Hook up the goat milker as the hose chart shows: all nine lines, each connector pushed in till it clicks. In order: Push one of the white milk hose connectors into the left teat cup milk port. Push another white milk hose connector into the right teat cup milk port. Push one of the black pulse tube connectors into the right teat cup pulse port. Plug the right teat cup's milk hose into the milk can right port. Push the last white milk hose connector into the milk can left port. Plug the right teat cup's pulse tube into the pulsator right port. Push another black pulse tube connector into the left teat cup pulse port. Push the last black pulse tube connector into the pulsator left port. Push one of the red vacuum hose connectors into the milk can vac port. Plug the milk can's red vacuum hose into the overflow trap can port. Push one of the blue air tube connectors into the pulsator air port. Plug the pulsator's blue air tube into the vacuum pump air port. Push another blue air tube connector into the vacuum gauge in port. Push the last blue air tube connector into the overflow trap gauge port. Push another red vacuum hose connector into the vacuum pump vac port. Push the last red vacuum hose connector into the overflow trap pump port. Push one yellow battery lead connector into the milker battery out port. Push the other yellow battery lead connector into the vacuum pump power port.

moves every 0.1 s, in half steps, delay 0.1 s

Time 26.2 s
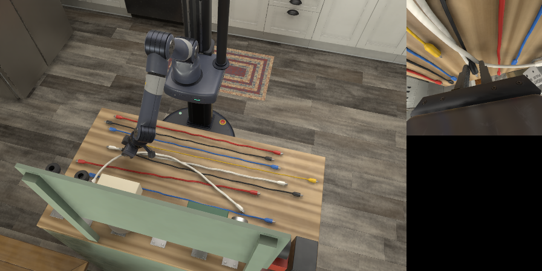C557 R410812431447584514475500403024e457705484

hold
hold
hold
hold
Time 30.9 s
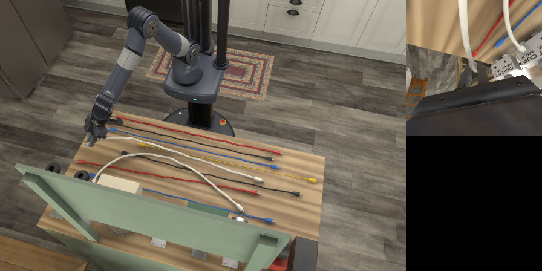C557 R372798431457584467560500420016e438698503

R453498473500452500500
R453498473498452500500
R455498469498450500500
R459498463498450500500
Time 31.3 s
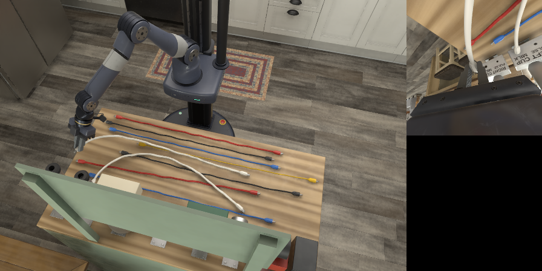C557 R361798424471584454584500446016e428705502

R467498459500458500500
R471498453500468502500
R479498456500482502500
R485498466500492500500
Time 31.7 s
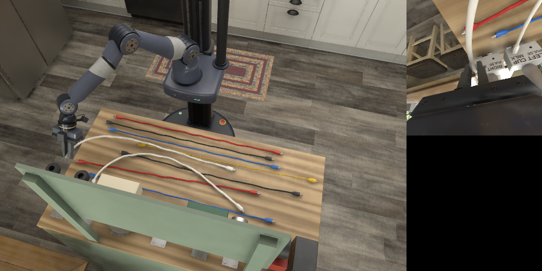C557 R353798414485584447596500472016e419716497

R494498478
R500498490
R502496498
hold
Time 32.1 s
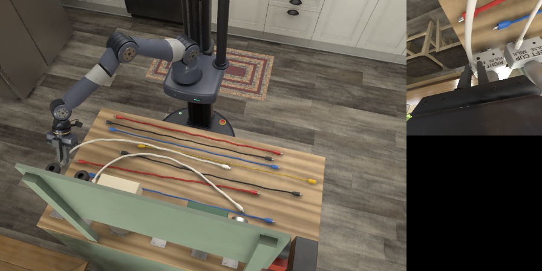C557 R351799410486584447596500474016e418719495

hold
hold
hold
hold
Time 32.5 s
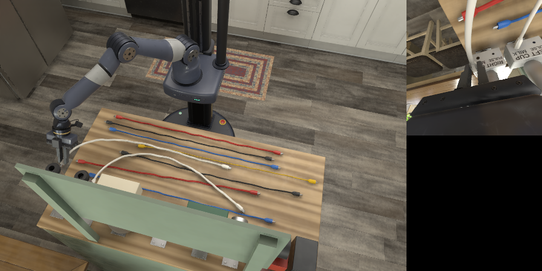C557 R351798410486584447596500474016e418719495

hold
hold
hold
hold
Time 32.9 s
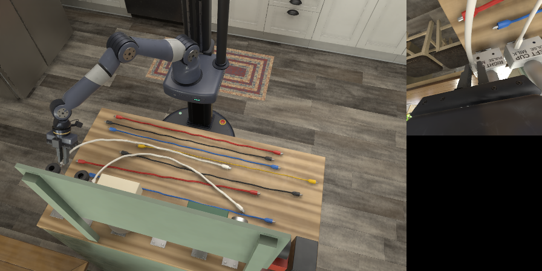C557 R351798410486584447596500473016e418719495

hold
hold
hold
hold
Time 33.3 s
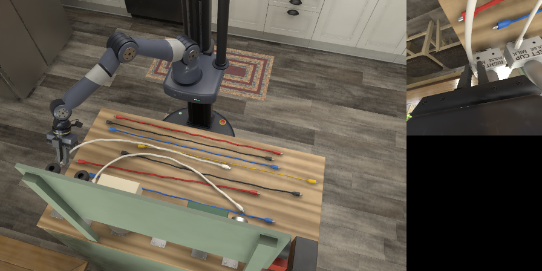C557 R351798410486584447596500473016e418719495

hold
hold
hold
hold
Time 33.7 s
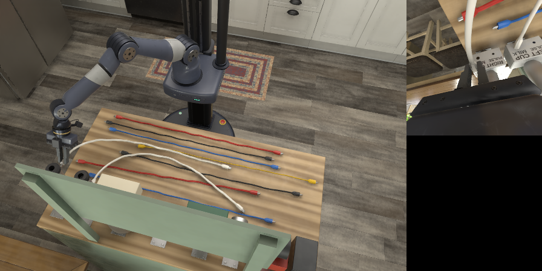C557 R351798410486584447596500473016e418719495

hold
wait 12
R504514502
R506530500
R508542496
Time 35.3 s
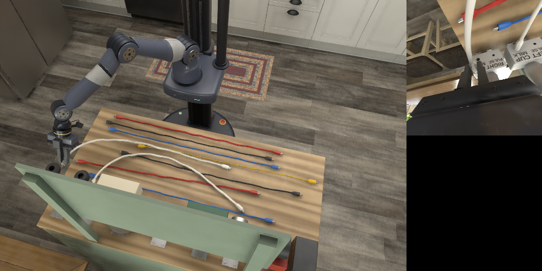C557 R352802410486584447596500473016e418720494

R508546492
R506542490
R504530490
R502518488
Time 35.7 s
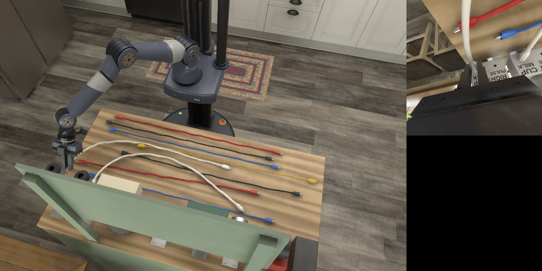C557 R353811407486584447596500474016e417725492

R500508486
R498502488
R498498488
R498498486
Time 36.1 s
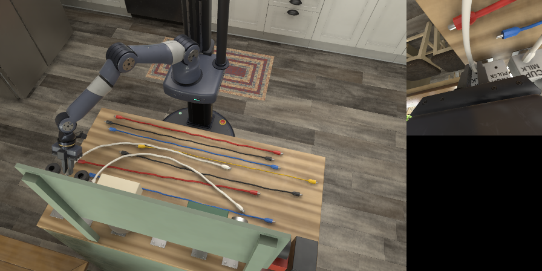C557 R352813404486584447596500474016e416728490

R498496484
R496496484
R496500482
R496500480496500502500
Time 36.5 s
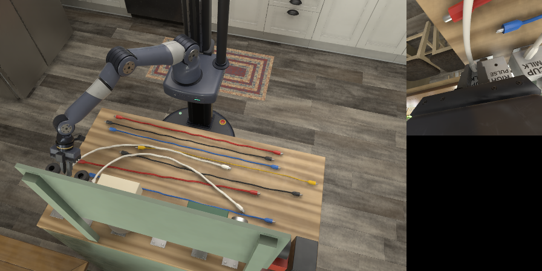C557 R352812401486584448596499474016e416732488

R496500478494500502500
R496500478498500502500
R496498488504500500500
R498498492
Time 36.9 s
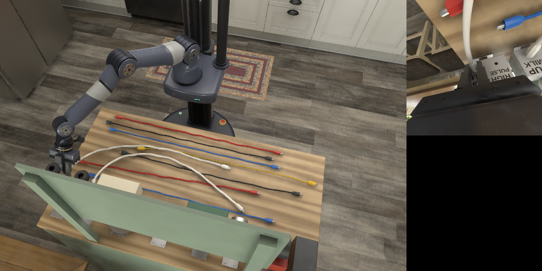C557 R351812400486585449596499474016e415734487

R498500496496500502500
R500500496
hold
hold
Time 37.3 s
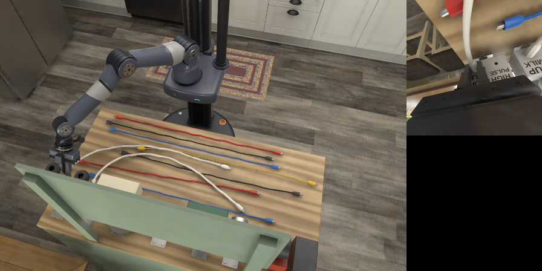C557 R351812400486584448596500473016e416733487

hold
R500498500500500500500
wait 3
R502498502
hold
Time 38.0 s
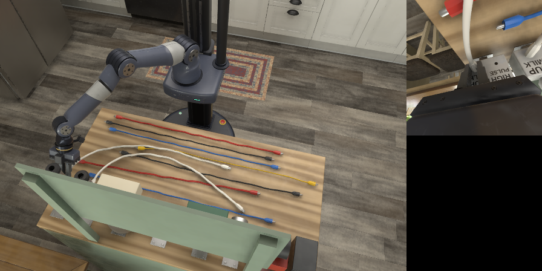C557 R351812400486584448596500473016e416732487

hold
hold
R500498502500500500510
R500498502500500500508
hold
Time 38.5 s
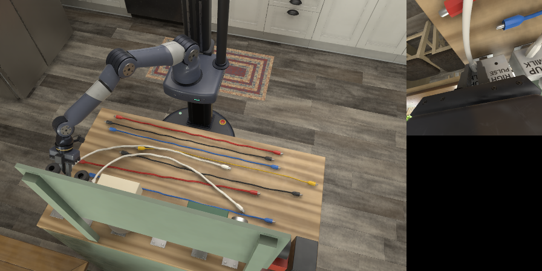C557 R351812400486584448596500473021e416733487

hold
R504494506
R508478518498498500500
R517464534498500500500
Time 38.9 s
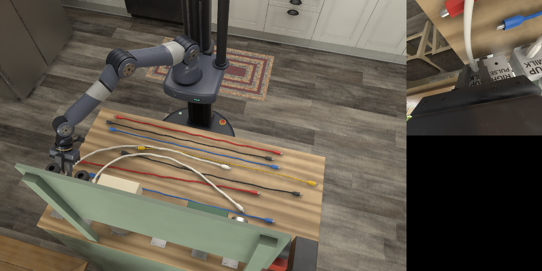C557 R352812401486584448596500473024e416730489

R535458551500510502500
R553462559500520500500
R557476551500532500500
R553492541502546500500
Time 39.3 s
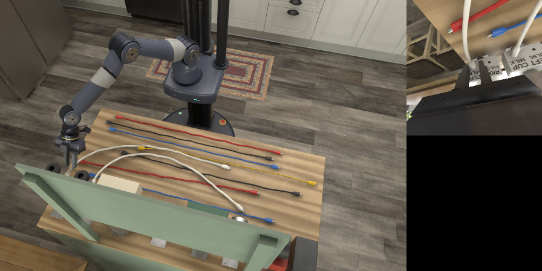C557 R360804412480583449593500463024e425711496

R553500533502550500500
R551500531502550500500
R553500531500550500500
R551500529500550500500
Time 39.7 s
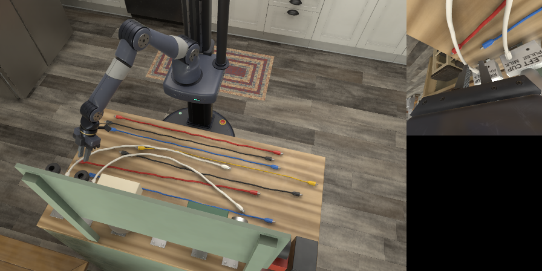C557 R371803419463584460574500432024e437703497

R553500527500550500500
R553500525500550500500
R553502525500552500500
R553504527500552502500
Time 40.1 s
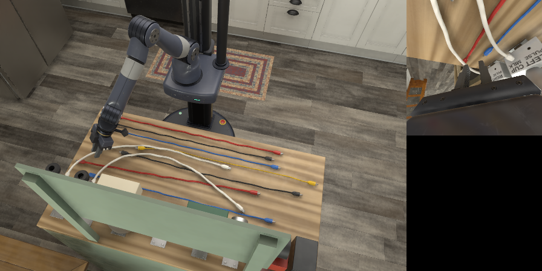C557 R384804424451584476544500410024e446700495

R553506525500550502500
R553508525500550500500
R553512525500550500500
R551516525500550500500
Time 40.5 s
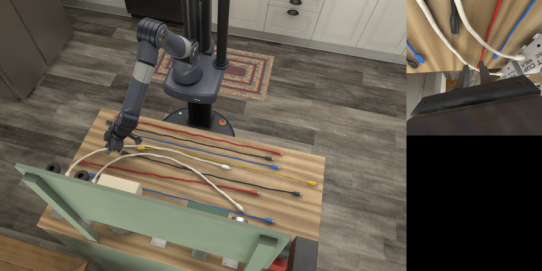C557 R395806429445583496507500400024e452701490

R544520521500544500500
R536518517500534500500
R528516515500520498500
R522512512500510498500
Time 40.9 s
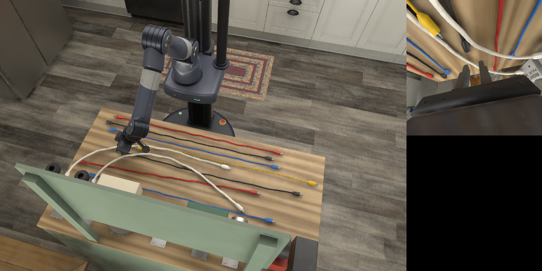C557 R404810433446583512478500402024e455704486

R512504508
R504500504
hold
hold
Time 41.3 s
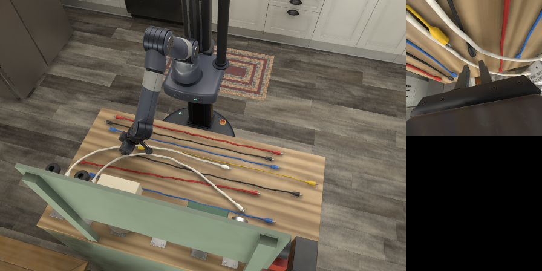C557 R407811434447584514475501403024e456704486

hold
R484516504
R472532509498500500500
R474542507
R488540504
R496532502
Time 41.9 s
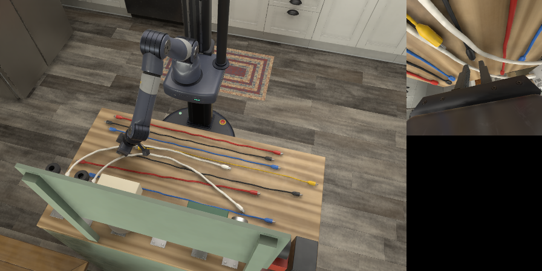C557 R402818435447584513475500403024e452708483

R500520502
R508508500
R518500498
R524500495
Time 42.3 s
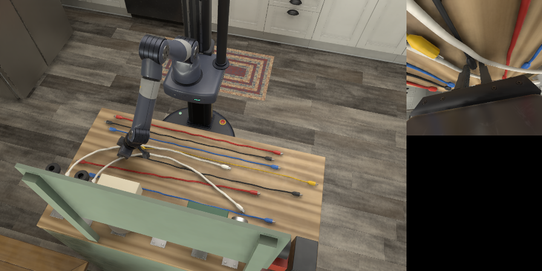C557 R403822435447584513475500403024e452709481

R524500495
R516500500
R506500502
hold
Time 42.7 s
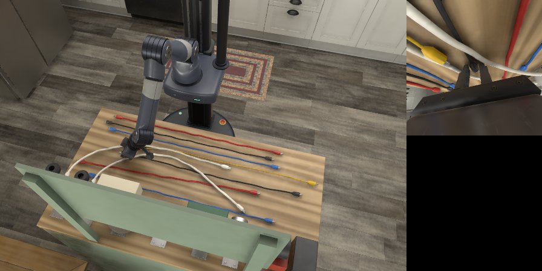C557 R406822434447584513475500403024e454709481

hold
hold
R502502502500500500476
hold
hold
